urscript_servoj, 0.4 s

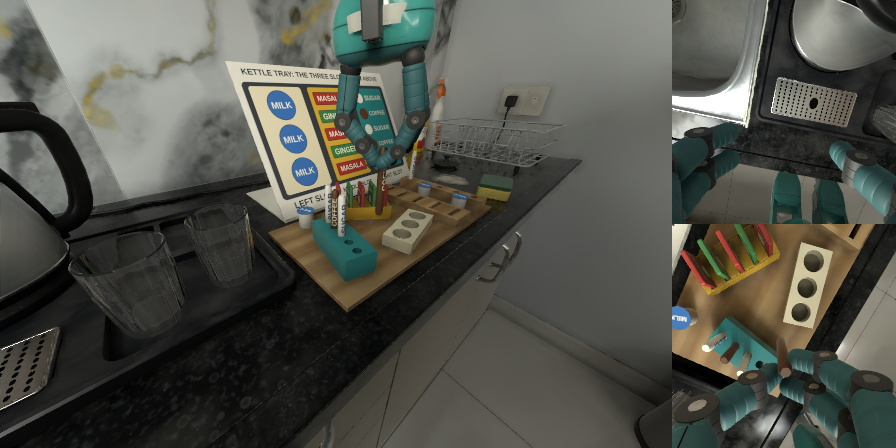R joints 86 79 -66 126 -82 95 34, 358 -263 153, -4 -11 -99, -84 -53 9, 0, tips 0 -10 146, 12 11 147, -12 4 146. L joints 133 72 -114 114 -63 72 -23, 410 207 219, 1 0 -100, 19 -98 1, 70, tips 0 44 146, 12 -42 147, -12 -42 147. Torso joints 476. Base. Head -38 30. Camera 179 -56 213, 68 -53 -50, -62 -79 0
servoj([1.4931, 1.3817, -1.1469, 2.2046, -1.4365, 1.6525, 0.5962]) # right
rq_move(255) # right
set_thumb([0.000, -0.010, 0.146]) # right
set_index([0.012, 0.011, 0.147]) # right
set_middle([-0.012, 0.004, 0.146]) # right
servoj([2.3196, 1.2649, -1.9831, 1.9958, -1.0928, 1.2538, -0.4036]) # left
rq_move(114) # left
set_thumb([0.000, 0.044, 0.146]) # left
set_index([0.012, -0.042, 0.147]) # left
set_middle([-0.012, -0.042, 0.147]) # left
set_torso([0.476])
set_base([0.000, 0.000, 0.0000])
set_head([-0.6630, 0.5235])

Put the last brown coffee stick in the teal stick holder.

servoj([1.5277, 1.2301, -1.1972, 2.1841, -1.4724, 1.6452, 0.7177]) # right
set_thumb([0.000, -0.007, 0.145]) # right
set_index([0.012, 0.007, 0.145]) # right
set_middle([-0.012, 0.003, 0.146]) # right
servoj([2.3165, 1.2630, -1.9837, 1.9948, -1.0925, 1.2516, -0.4044]) # left
rq_move(113) # left
set_thumb([0.000, 0.045, 0.146]) # left
set_index([0.012, -0.043, 0.147]) # left
set_middle([-0.012, -0.043, 0.147]) # left
set_base([0.000, 0.000, -0.0001])
set_head([-0.6619, 0.5229])
